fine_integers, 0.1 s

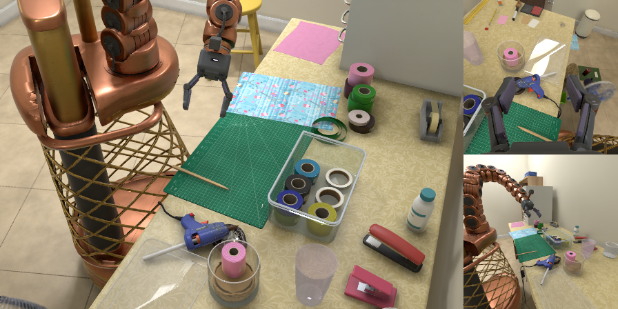R 119 -470 1061, -48 -71 -52, -87 46 17, 73. Camera -154 -1321 1770, 27 67 -69, 93 -37 0
11901,-46968,106106,11951,-17924,4580,7281

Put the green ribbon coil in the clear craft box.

16776,-46324,104699,13573,-17521,5366,5567
